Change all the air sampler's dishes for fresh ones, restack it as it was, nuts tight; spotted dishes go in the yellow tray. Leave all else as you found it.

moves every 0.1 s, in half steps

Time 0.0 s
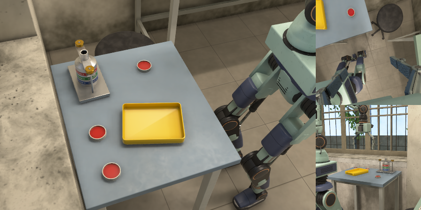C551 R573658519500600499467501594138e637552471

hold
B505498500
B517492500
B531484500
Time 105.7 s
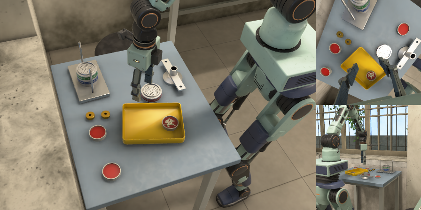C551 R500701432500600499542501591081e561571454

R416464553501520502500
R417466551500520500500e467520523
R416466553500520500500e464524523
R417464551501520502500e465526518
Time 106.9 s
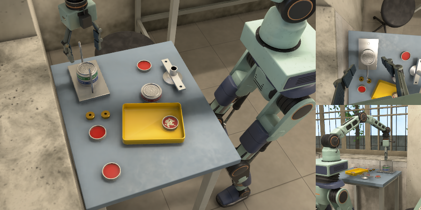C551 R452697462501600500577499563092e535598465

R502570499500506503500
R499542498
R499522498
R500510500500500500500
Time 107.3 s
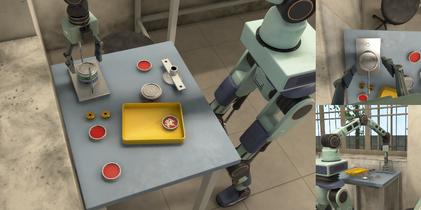C551 R452708462500600500579500561092e533602464

hold
hold
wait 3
R500502500
R500506500
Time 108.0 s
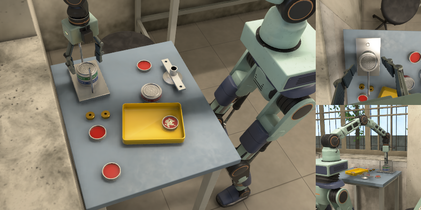C551 R452708462500600500579500561092e533602464

R499510498
R499510498
R500510500
R500512500
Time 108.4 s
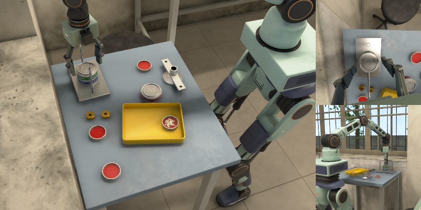C551 R452710461500600500579500561092e532603464

R500512500
R500510500
R500510500
R500512500
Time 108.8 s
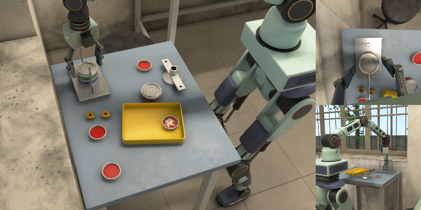C551 R452713461500600500579500561092e531605464

R500510500
hold
hold
R500500500500500500472
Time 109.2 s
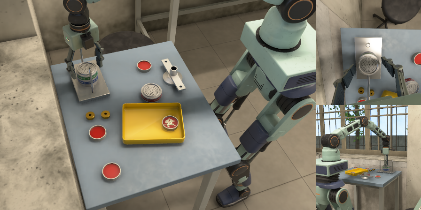C551 R452714461500600500579500561092e531605464

hold
hold
hold
hold
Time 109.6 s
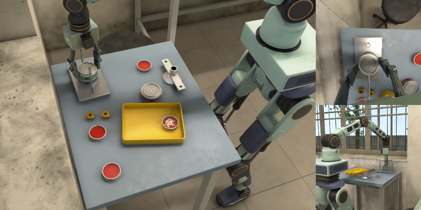C551 R452714461500600500579500561073e531605464

hold
hold
hold
R500490500
R500478500
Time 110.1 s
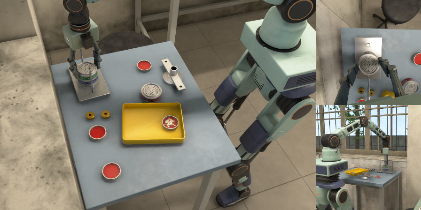C551 R452713461500600500579500561072e531605464

R500462500
R500450500
R500430500
R504414499
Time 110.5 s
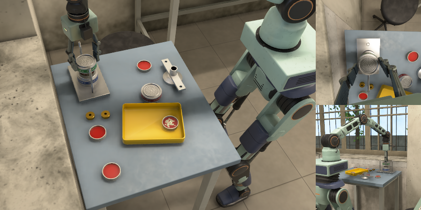C551 R452702461500600500579500561072e534600464

R519408497
R537418497
R564456494
R588496492
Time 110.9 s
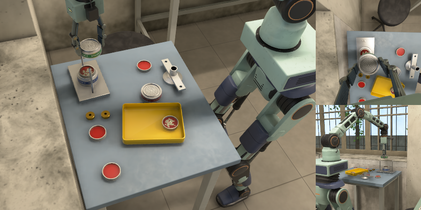C551 R460686461499600500579501561072e543586464

R596524491
R596536491
R586550491
R574562494
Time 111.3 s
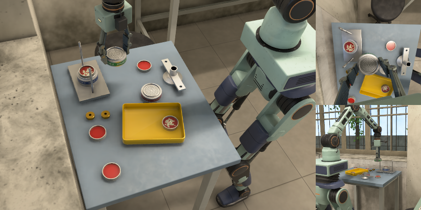C551 R481694459499600500579501561072e554575462

R554580495
R531592496
R513596497
R504590499
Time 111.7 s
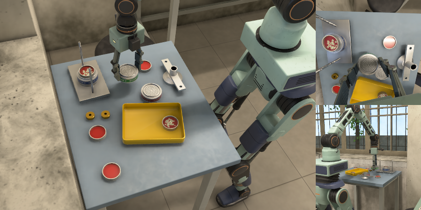C551 R489713458500600500579500561072e549579461

R500572500
R498548501
R500528500
R500512500
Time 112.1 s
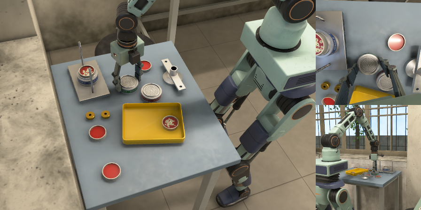C551 R489725458500600500579500561072e543586460

R500504500
hold
hold
R500500500
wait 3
R500500500500500500516
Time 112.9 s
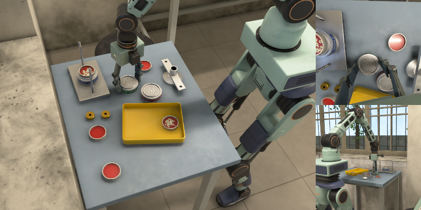C551 R489725458500600500579500561072e543586460

hold
hold
hold
hold
hold
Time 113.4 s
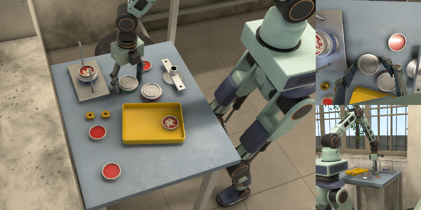C551 R489725458500600500579500561089e543586460

R500496500
R500484500
R502464499
R502440499
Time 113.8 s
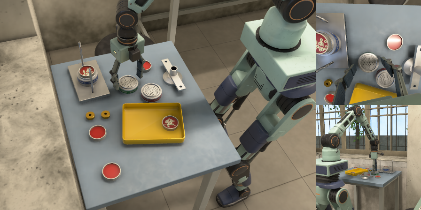C551 R489720457500600500579500561089e545584460

R500420500
R498406501
R487402503500502500482
R464408505
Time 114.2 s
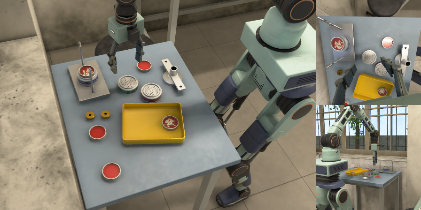C551 R487699458499600500580501560085e555574461

R441422506
R420444509
R406458511
R400474510
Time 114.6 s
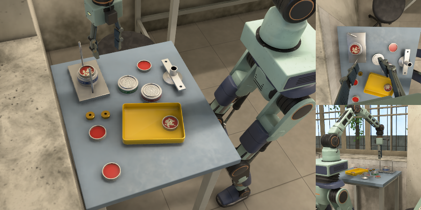C551 R469687460500600500580500560071e550578462

R402494509
R414530509
R434562507
R466588503
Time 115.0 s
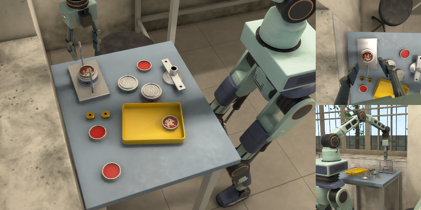C551 R453695462501600500580499560071e537595463

R490592501
R500576500
R502550499
R500528500
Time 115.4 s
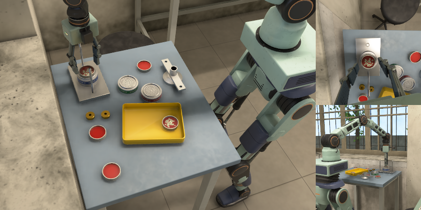C551 R452709462500600500580500560071e532603463

R500512500
R500504500
hold
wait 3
R500502500
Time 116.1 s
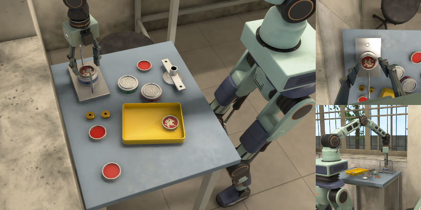C551 R452710462500600500580500560071e532603463

R500506500
R500510497
R499510498
R500510500
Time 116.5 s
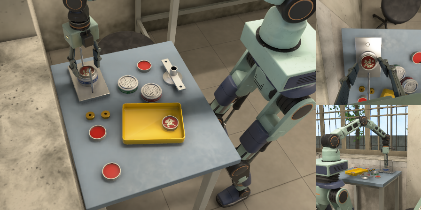C551 R452712461500600500580500560071e532604463

R500512500
R500510500
hold
hold
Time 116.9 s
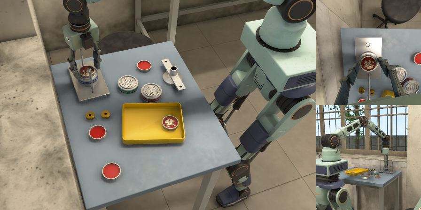C551 R452714461500600500580500560071e531605463

R500500500500500500480
hold
hold
hold
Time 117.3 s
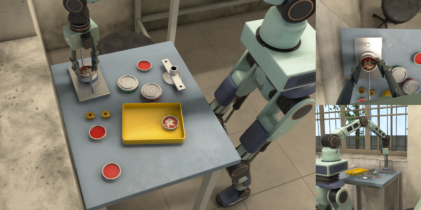C551 R452714461500600500580500560053e531605463

hold
hold
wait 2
R500488500
R500470500500498500500
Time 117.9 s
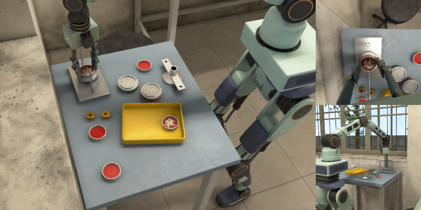C551 R452712461500600500580500561053e532605463

R500442500500496500500
R500420500500492500500
R500404500500486500500
R504396499500480500500
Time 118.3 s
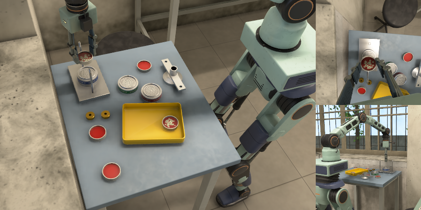C551 R452694461499600500574500567053e535597463

R519406486500478500500
R539424469502478499500
R559468449502480499500
R572510437499480498500
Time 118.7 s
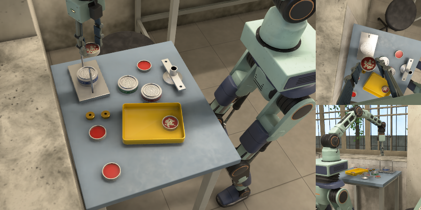C551 R462682453499600500562500578053e544585461

R578536434499478498500
R577542436502478499500
R577542436502478499500
R577542436499478498500e527478485
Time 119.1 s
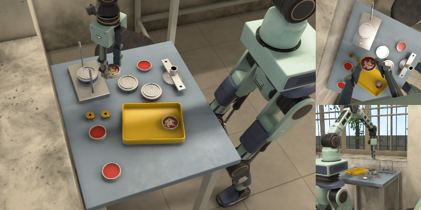C551 R479691439499600500548500588053e553577456

R578542437499480498500e522484486
R577544436500480500500
R578544434500478500500
R577542436499478498500
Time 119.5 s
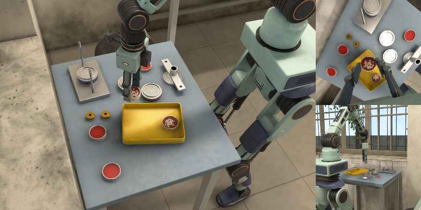C551 R496701424499600500533500594053e558574451

R574546438500480497500
R572552440502482499500
R560566450500488500500
R543576465499494498500
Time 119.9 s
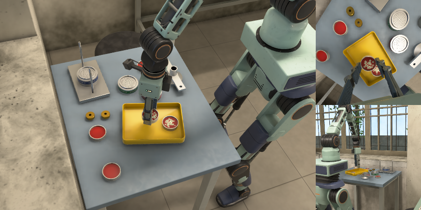C551 R511714413500600501522499597053e559575443

R521570482499498498500
R506554495
R500532500
R498516501
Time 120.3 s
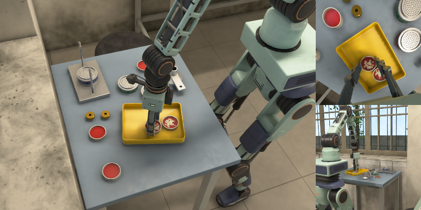C551 R512724411500600500522500598053e555582439

hold
R500502500
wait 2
R500502500500500500515
hold
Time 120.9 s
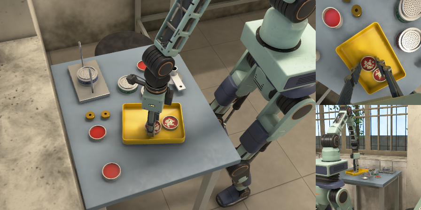C551 R512724411500600500522500598054e554582439

hold
hold
hold
hold
R500492500
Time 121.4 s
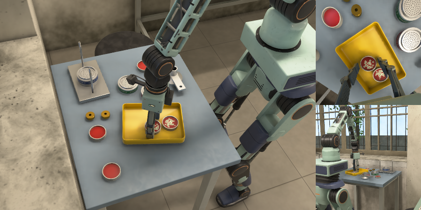C551 R512724411500600500522500598068e554582439

R500480500
R492462507
R479446518500504500500
R460438533500510500500
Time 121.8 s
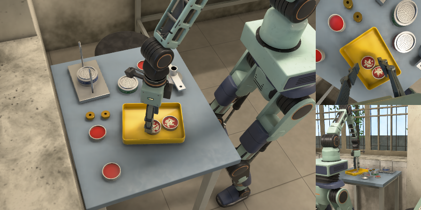C551 R510717413500600500523500597068e557578442

R445442546500514500500
R432450556500518500500
R428454560500520500500
R429456562500520500524
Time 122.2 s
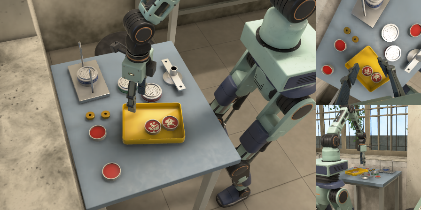C551 R496705424500600500535500593068e557576449

R429456562500520500500
R428456560500520500500
R425456560500520500500
R428458560500520500500
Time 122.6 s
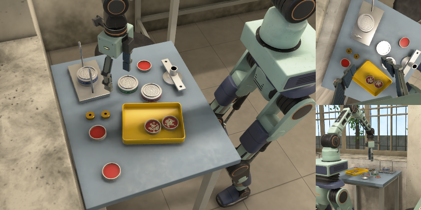C551 R481695438500600500549500587092e552577455

R428458560501520502500
R429458559501520502500
R429458559500520500500
R426470562500520500500
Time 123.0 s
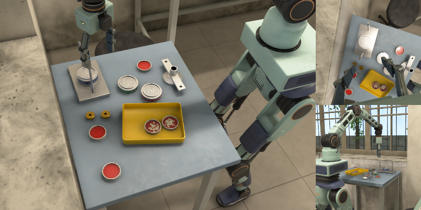C551 R465685451500600500562500578092e546583460

R426492562501520502500
R443530547501520502500
R467572526501520502500
R487596509500518503500
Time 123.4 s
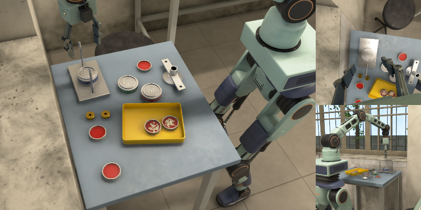C551 R453691461501600500573499568092e536595463

R497604500498516501500
R500590500500512500500
R500570500501506502500
R499542498
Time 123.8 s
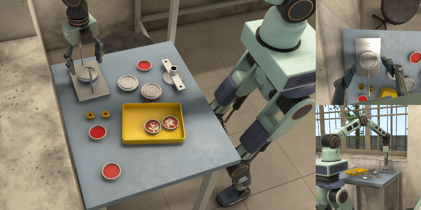C551 R452711462501600500579499561092e532604462

R502520499
R502510499
R500504500
hold
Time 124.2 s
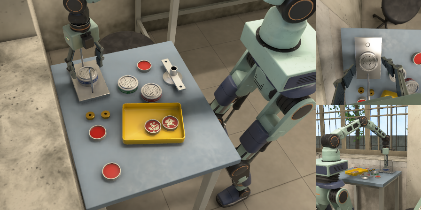C551 R452714461500600500579500561092e531605462

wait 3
R500502500
R500506500
R500508500
R498510501
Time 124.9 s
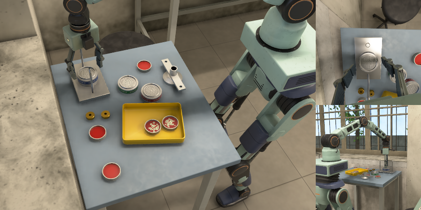C551 R452715462500600500579500561092e531606462

R498512501
R500512500
R500510500
R502510499
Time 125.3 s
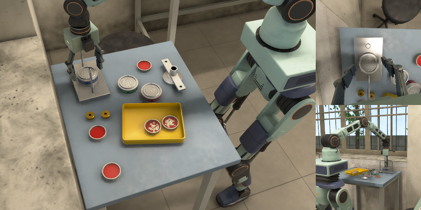C551 R452717462500600500579500561092e531607462

R500512500
R500512500
R500508500
R500504500
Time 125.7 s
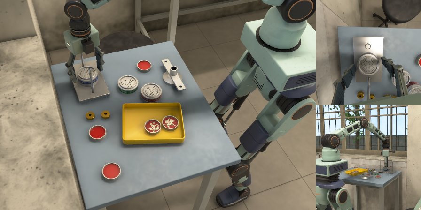C551 R452719462500600500579500561092e530608462

hold
R500500500500502500472
hold
hold
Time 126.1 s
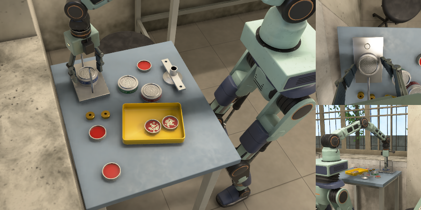C551 R452720462500600500580500560082e530608462

hold
hold
hold
hold
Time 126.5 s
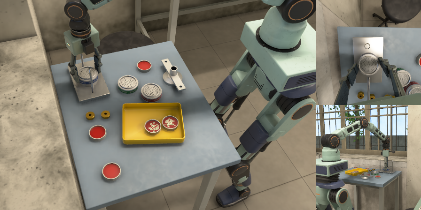C551 R452719462500600500580500560072e530608462

hold
R500490500
R500478500
R500466500
R507462505
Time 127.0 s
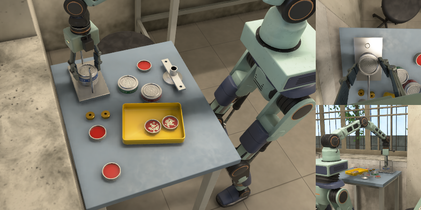C551 R452715462500600500580500560072e531606462

R527460522e521452518
R550466542
R566484554
R571506557
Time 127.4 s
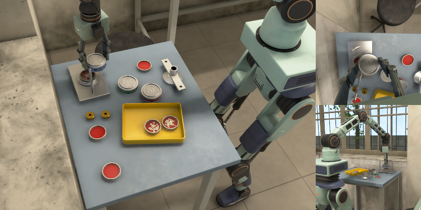C551 R462709469499600500580501560072e537593467

R571522557
R570532556
R559546546
R544554536
